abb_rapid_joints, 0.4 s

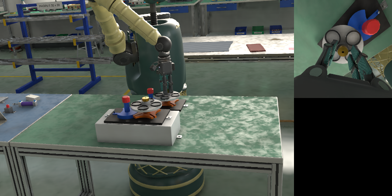R joints 149 16 38 119 139 51 141, 588 -28 99, 1 0 -100, -99 -12 -1, 42. Torso joints 506. Base. Camera 2404 -278 721, -94 7 -34, 11 99 -9
MoveAbsJ [148.9,16.1,38.2,119.4,139.0,50.7,140.7], vmax, fine, tool0;
g_MoveTo 41.9;
Set_torso [505.5];
Set_base [0.0,0.0,0.0];

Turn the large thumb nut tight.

MoveAbsJ [151.8,17.9,40.1,118.2,141.6,55.6,139.2], vmax, fine, tool0;
g_MoveTo 84.0;
Set_base [0.1,0.1,0.0];
